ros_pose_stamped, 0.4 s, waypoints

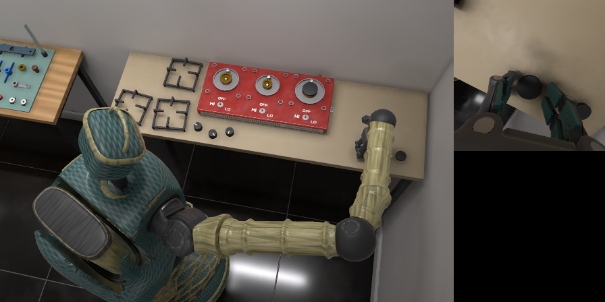R 751 -503 852, -1 0 -100, 67 -74 0, 61. Base. Camera -60 -636 2482, 27 31 -91, 63 -77 -8
pose: {position: {x: 0.7508, y: -0.5027, z: 0.8522}, orientation: {x: 0.933, y: 0.360, z: -0.003, w: 0.001}}
gripper: {position: 0.0613}
base: {forward: 0.0000, left: 0.0000, turn_left: 0.000}

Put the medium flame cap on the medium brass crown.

pose: {position: {x: 0.7506, y: -0.5021, z: 0.8400}, orientation: {x: 0.933, y: 0.360, z: -0.002, w: 0.001}}
gripper: {position: 0.0620}
